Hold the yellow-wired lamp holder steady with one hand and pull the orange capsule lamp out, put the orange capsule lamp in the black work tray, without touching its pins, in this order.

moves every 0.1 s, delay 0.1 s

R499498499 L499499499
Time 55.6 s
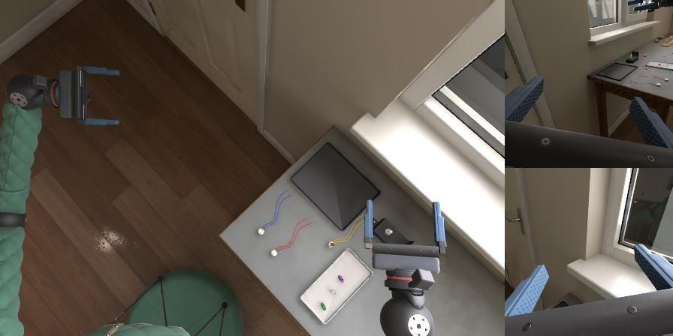C578 R569668270508507599596471494110e582662090 L412696338600507495493533406110e295771265

R499500500499501502500 L502499497
R499503501498502505500 L506500494500501501500
R499506502497503507500 L514502489500503503500
R499509503496504510500 L524505483500505504500
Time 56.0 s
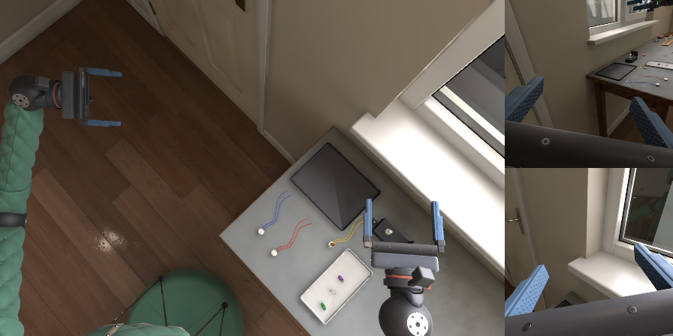C578 R569670271509509599597476493110e582661091 L414696337600508494492533406110e295771265

R499513505495505514500 L534507477499506506500
R500518507493507519500 L541509473499507507500
R499523507492509523500e511491521 L544509471499507508500
R499526506492510525500 L544509471499507507500
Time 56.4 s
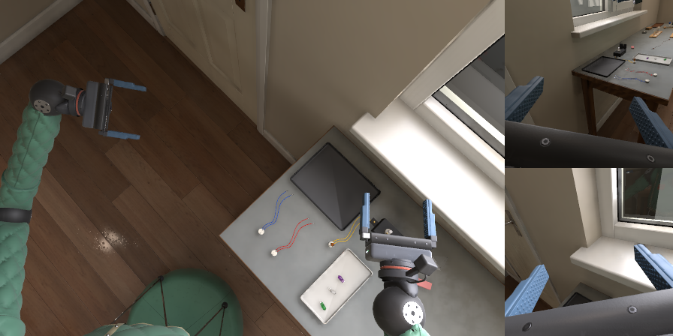C578 R570676274514520597599497486110e583656095 L429700328598516485481531407110e300769270

R498529505492511527500 L545510470499508507500
R498529503492510527500 L546510470499508507500
R497529501492510527500e511501518 L545509470500507508500
R497528497493509527493 L544509471500506507493
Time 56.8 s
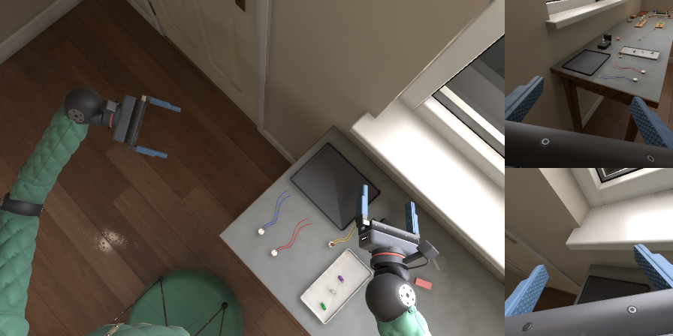C578 R570689276517537591590531471110e587654102 L448705316593526475468527409110e310767276

R496528494493509527500 L544509470500506507500
R496527491493509527481 L545510471499506507483
R496527488493509528500e500496503 L545509471499506507500
R496525485493508528485e498496499 L544511472499506506488
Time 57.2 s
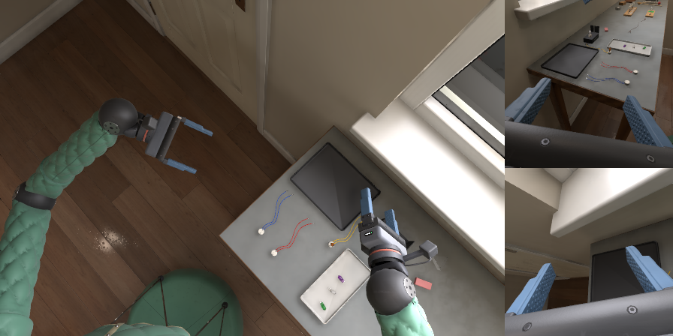C578 R568701274511552585567559455091e588654104 L467709304588535467458522412093e322763282

R495523482492508528500 L545510471499506506500
R495522480491509527485 L544510471500506506487
R495521479491509527500e496496495 L543510471500505506500
R494520477490509527486e498505493 L544511472500505505489
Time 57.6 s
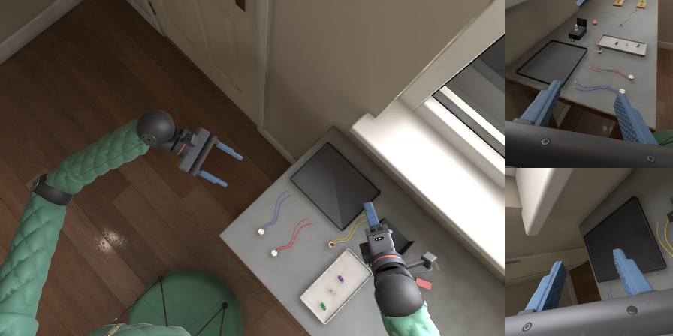C578 R567712266499563578533574441061e585650101 L485714293581542459448517416068e337760287

R494517476489510526500e499509493 L544512472499505505500
R494517476488510526491 L544512472499505505492
R494518476487511526500 L544513471499504505500
R494518476486512525500 L543513472500504505497
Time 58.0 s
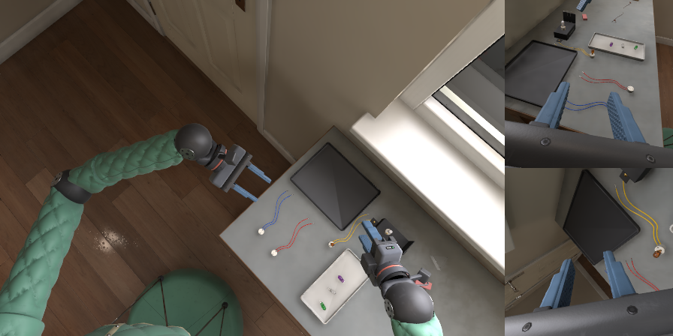C578 R565720257483571569496569428038e582653096 L504720281574547453441512420049e354757290

R493517476485512523500 L542514472500504505500
R492518476484513522500 L543515472500504505500
R492519478483514521500 L543517471500504504500
R493520480483514519497 L540518473500503504500
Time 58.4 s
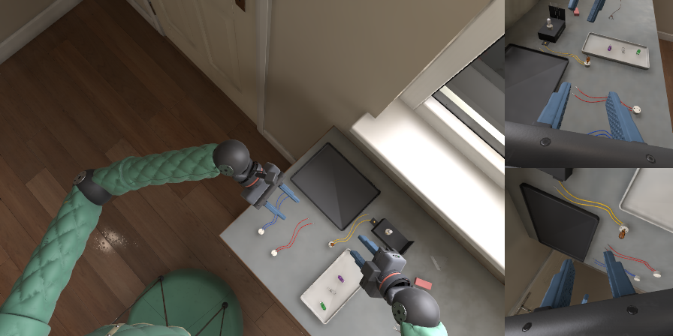C578 R563728247470577557462545419038e581653094 L523727270568552448436507424046e371755289

R492521484483514517497e505486517 L539521473499503504500
R492521489484514515500e507484522 L539522472499503504500
R492519494486512512500 L534523474500503503500
R493516497488510509500 L527524478500502503500
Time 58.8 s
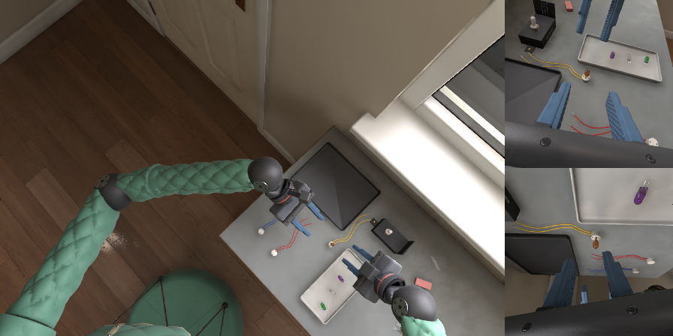C578 R560737242462581545439515422035e581647098 L539736259562556444432502427046e388755286

R495511498491507506500 L519520484500501502500
R496506499495505504500 L511513490
R497501500497503502500 L504506494
R498499499499501501500
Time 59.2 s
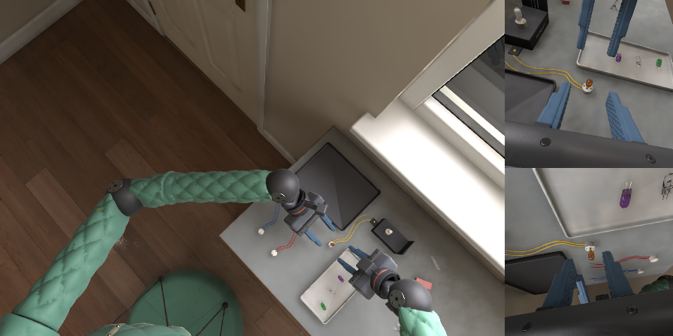C578 R558742242459582540431501428035e583644104 L547744253559557443431500428046e396757282

L499499499
hold
hold
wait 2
R498497499 L498497499
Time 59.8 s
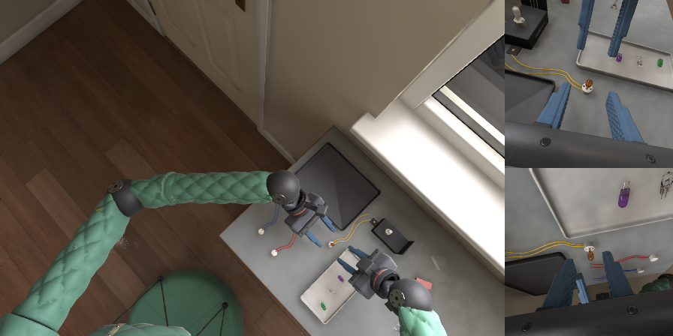C578 R558742242459582540430500428035e584644105 L547744253560557443431500428046e396757282

L498496499
hold
hold
hold
R498499501 L501503497500501501500
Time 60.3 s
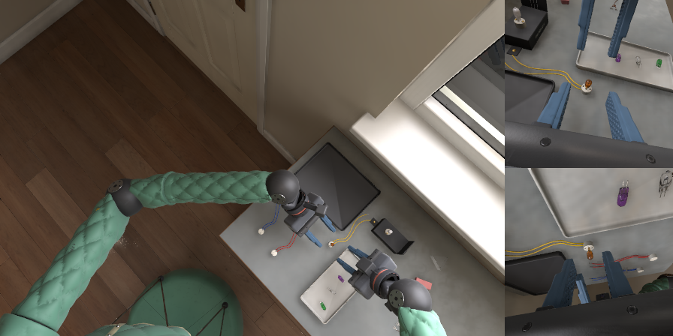C578 R558742242459582540430500428035e583644104 L547744253560557443431500428046e396757282

R496501503500500500493 L502508496500501501493
R494504505 L506513493
R492505506 L508516491500500500493
R492505506 L509515490
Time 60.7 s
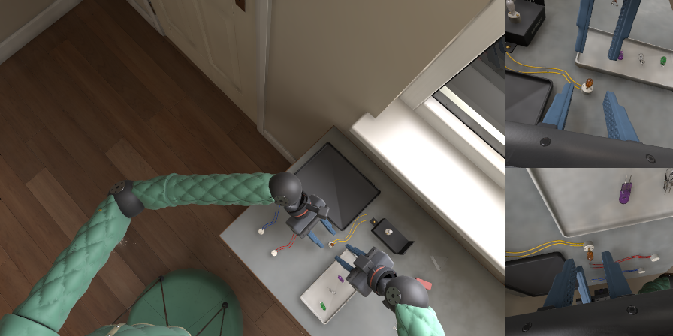C578 R557743243459582540430500428028e585644106 L548748251558557443430500428033e397758281

R493505505500500500493 L507510491500500500496
R494505504 L505505493
R495504503 L503503495
R497503502 L501501497
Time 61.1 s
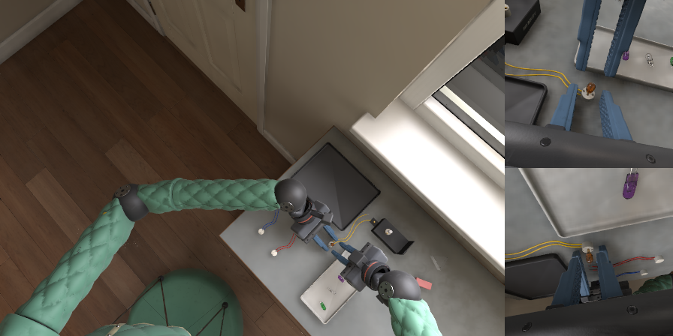C578 R554746246458582540431500428021e587645111 L552753248558557442430499429029e400760279

R498502501 L500499498
hold
hold
R499499499 L500499498501500500493
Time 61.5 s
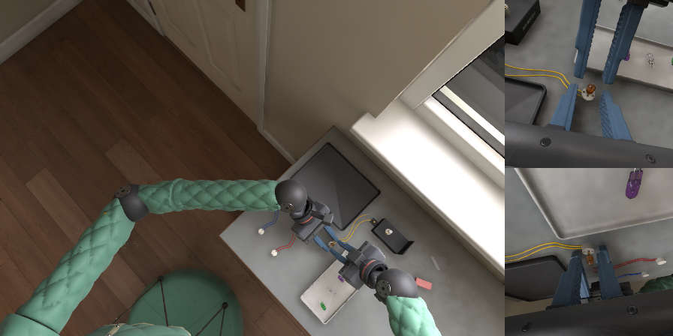C578 R554747246459582540430500428021e588645112 L552753248558557443430499428029e400761278

hold
L500499499
L499499499500500500493
hold
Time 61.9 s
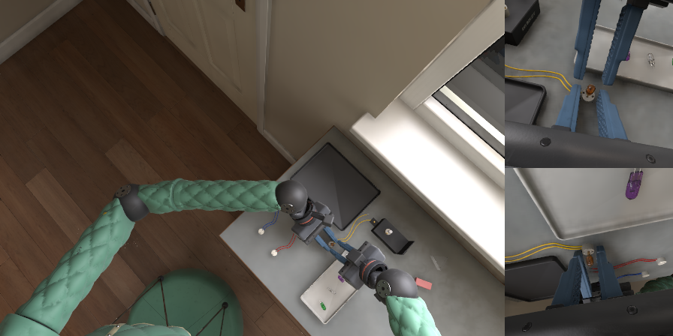C578 R554747246459582540430500428021e588645112 L552753248558558443430500428016e400760279

L499499499500500500494
hold
L500499499500500500494
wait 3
R498500501
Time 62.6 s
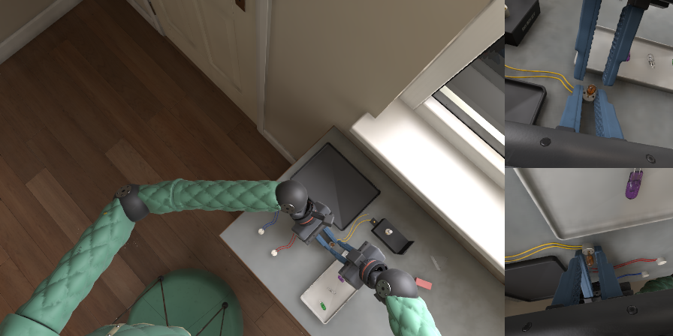C578 R554747246459582540430500428021e588645112 L552753248558558443430500428016e400760278

R497503502
R496504502
R497503501
R497501500
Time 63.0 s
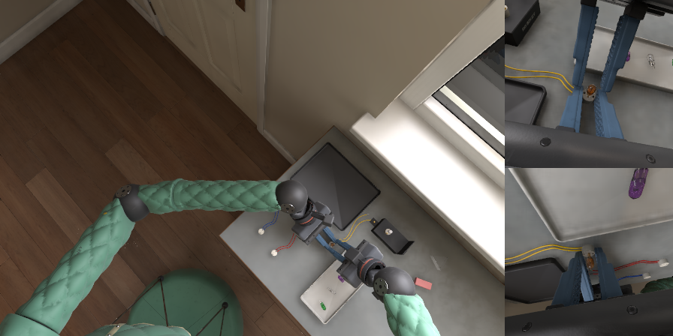C578 R553749247458582540431500428021e589645114 L552753248558558443430500428016e400760278

R498500500
hold
hold
R500498499501500499493
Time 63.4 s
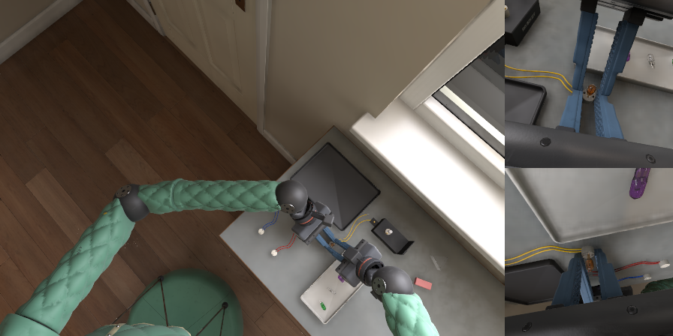C578 R552750248459582540431500428021e589646115 L552753248558558443430500428016e400760278

hold
hold
R499499499500500500495
hold
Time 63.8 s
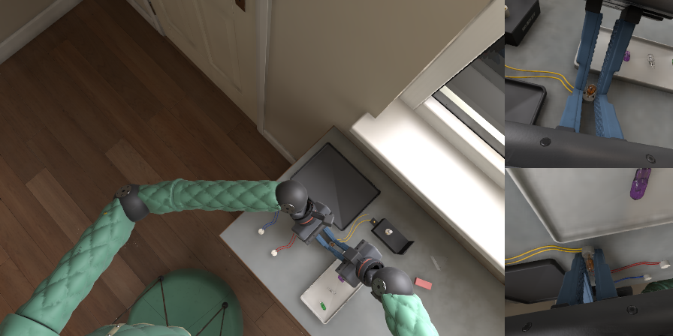C578 R552750248459582540431501428010e589645114 L552753248558558443430500428016e400760278

R499499500500500500497
hold
R499499500500500500497
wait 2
R499498499 L499500499
R499497499
R499496499
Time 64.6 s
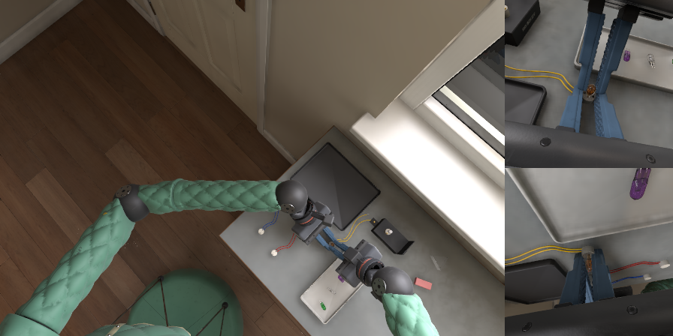C578 R552750248459582540431500428009e589646114 L552753248559558443430500428016e400760278

R499495499
R499493499
R499492499
R499491499
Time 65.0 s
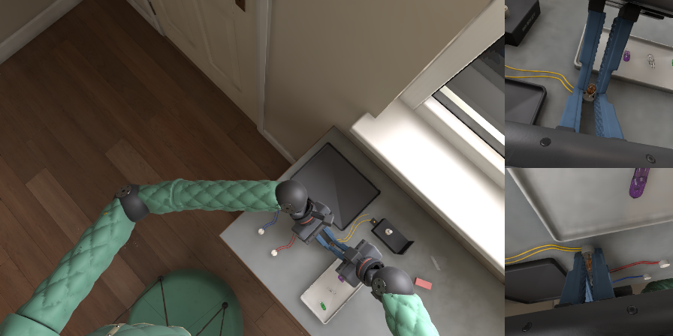C578 R552749248459582540431500428009e589645114 L552753248559557443430500428016e400761278

R499491499
R499491500
R499491500e501499503
Re501499504
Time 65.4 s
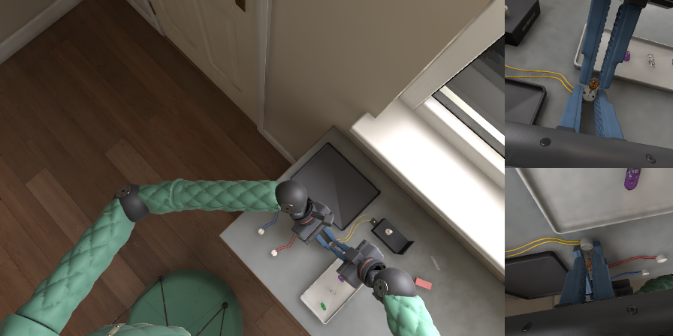C578 R552746248459582540431500428009e588645113 L552753248559558443430500428016e400760278

R499497499
hold
hold
R503495501501499499500 L499499499500500500511
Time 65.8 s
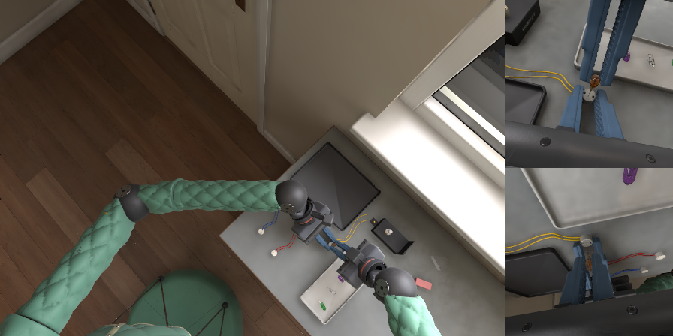C578 R552745248459582540431500428009e587644113 L552753248559558443430500428016e400761278

R506491503502498497500
R511487508507493491500
R513484512511488484500 L499498500
R514483516514483477500 L497496502
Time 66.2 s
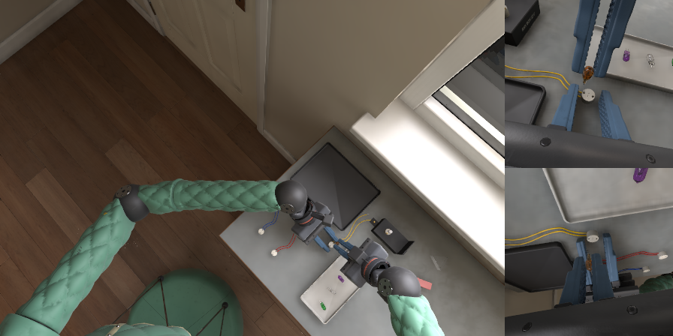C578 R555742249462582542434507425009e587644112 L552753248559557443430500428027e400761278

R512485519514479473500 L494492505
R509488522513477470500 L488485510
R507491524512477470500 L483479515500500500509
R504495526510477469500 L478472519
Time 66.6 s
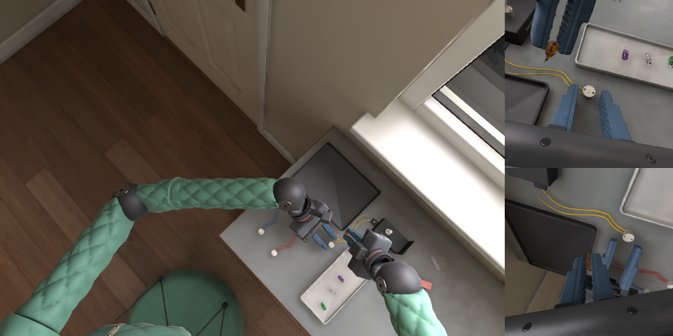C578 R560737257479584549465540415009e587642114 L550750250559558443430500428027e398760280

R502498525507477469500 L476468521500500500520e488483513
R500501525505477468500 L475463523
R498504525504478467500 L475461523500501500509
R498509523502479467500e520519540 L476462522
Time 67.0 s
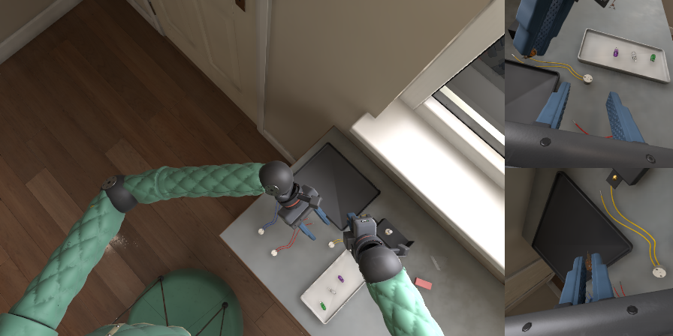C578 R562736268499584554516554417009e591640125 L541738259559558443430500428047e392753285

R497512521499479466500e522526543 L477461521500500500503
R497515518496480465500 L481465517
R496518515494482465500 L484470513
R497518509493485470500 L489479509
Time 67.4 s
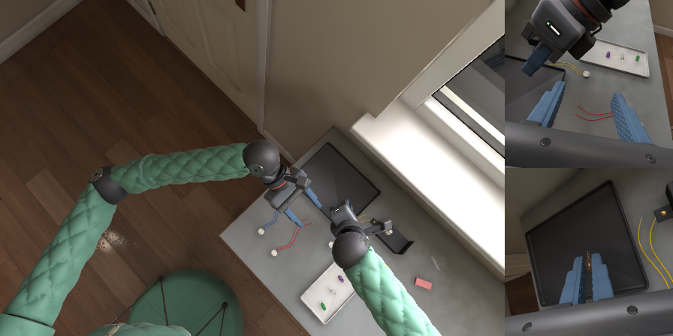C578 R561742277521580556562534429009e599647141 L532723268558558443430500428059e386746290

R498516504493489476500 L492486505
R499512501495493484500 L496492501
R498510499497497492500
R499507499
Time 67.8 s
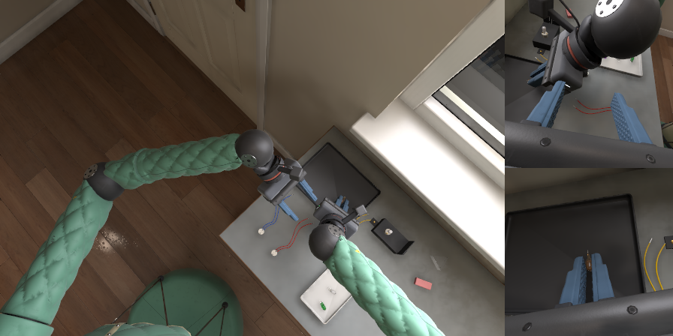C578 R561749280539574554580503440009e604657154 L529718271558558443430500428059e385743292

R499505499
hold
hold
hold
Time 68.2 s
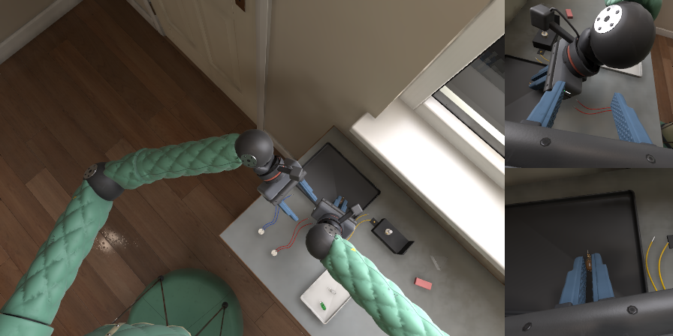C578 R560752280540574554580500440009e605659156 L529717271558558443430500428059e385743292

hold
hold
L500499498
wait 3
R499500499500500500519
hold
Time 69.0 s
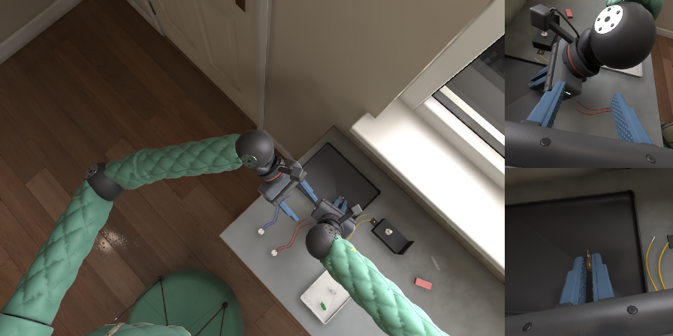C578 R560752280540574554580500440009e604659156 L529718270558558443430500428059e385743292

hold
hold
R499495499
R498490498
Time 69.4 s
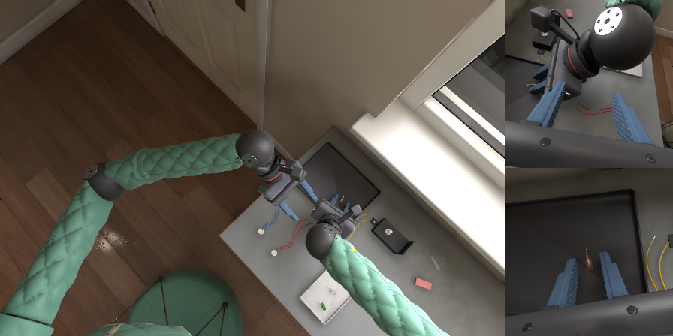C578 R561752280540574554580500440028e605659156 L529718271558558443430500428059e385743292

R498482497500500500513
R497472497e496489493
R498465497500500500526e495486489
R498464497e494486489
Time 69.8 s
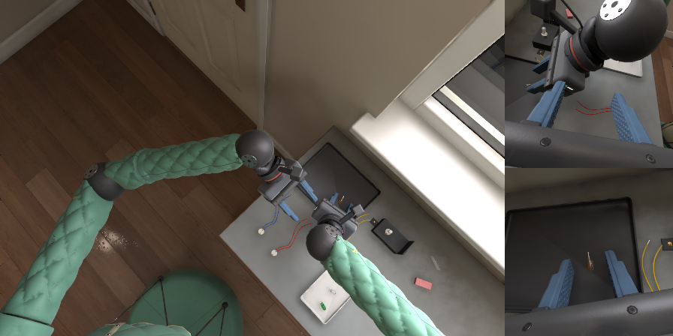C578 R560746279540574554580500440041e603655154 L529718271558558443430500428059e385743292

R498468498500500500507
R498478498
R499487499
R499494499
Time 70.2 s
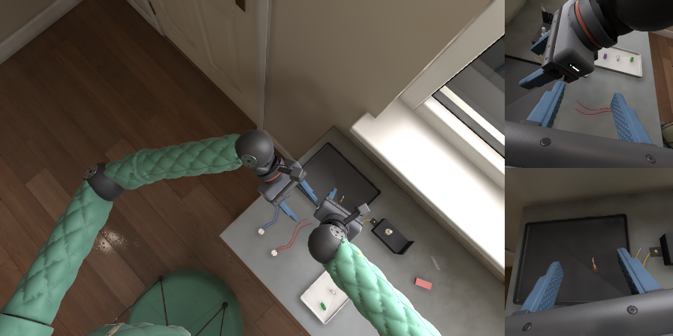C578 R559734279540574554580500440070e600648149 L529717270558558443430500428059e385743292

R499497499
hold
hold
hold
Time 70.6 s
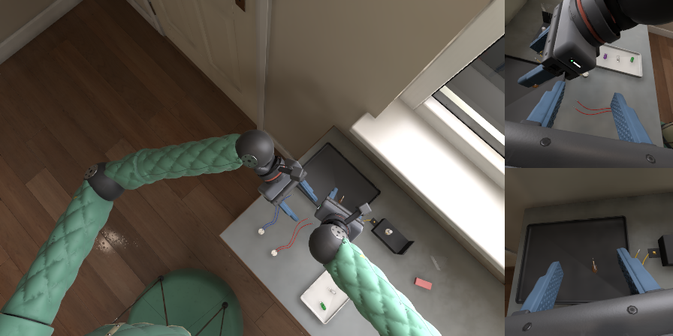C578 R559733279540574554580500440070e600647149 L529718270558558443430500428059e385743292

hold
hold
hold
hold
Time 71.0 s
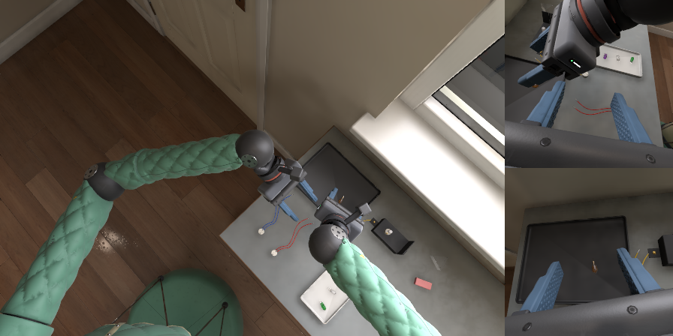C578 R559733279540574554580500440070e600647149 L529718270558558443430500428059e385743292

hold
